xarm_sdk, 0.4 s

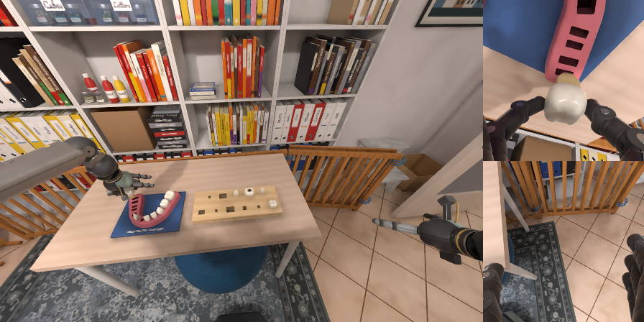R 356 -529 962, 67 -14 -73, -15 -99 5, 126, tips 0 -75 145, 23 74 147, 0 74 147, -23 74 147. L 635 462 863, 32 18 -93, -49 87 0, 38, tips 0 30 145, 23 -93 138, 0 -26 147, -23 -94 136. Base. Camera 137 -6 1442, 75 -5 -66, -7 -100 0
right.set_servo_cartesian([356.0, -528.6, 962.3, 176.0, -42.7, -5.9])
right.set_gripper_position(850)
right.move_thumb(0.0, -75.3, 145.1)
right.move_index(23.0, 73.6, 146.7)
right.move_middle(0.0, 73.6, 146.7)
right.move_ring(-23.0, 73.6, 146.7)
left.set_servo_cartesian([634.7, 462.0, 863.3, 179.9, 21.4, -150.5])
left.set_gripper_position(256)
left.move_thumb(0.0, 29.6, 145.1)
left.move_index(23.0, -92.6, 137.5)
left.move_middle(0.0, -26.1, 146.7)
left.move_ring(-23.0, -94.4, 136.2)
base.move(0.0, 0.0, 0.0)

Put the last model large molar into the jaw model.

right.set_servo_cartesian([356.1, -528.6, 962.2, 176.0, -42.8, -5.9])
left.set_servo_cartesian([635.9, 462.9, 830.0, 180.1, 21.4, -150.1])
left.set_gripper_position(156)
left.move_thumb(0.0, 24.8, 143.9)
left.move_index(23.0, -93.0, 137.4)
left.move_middle(0.0, -18.8, 144.7)
left.move_ring(-23.0, -94.9, 136.0)
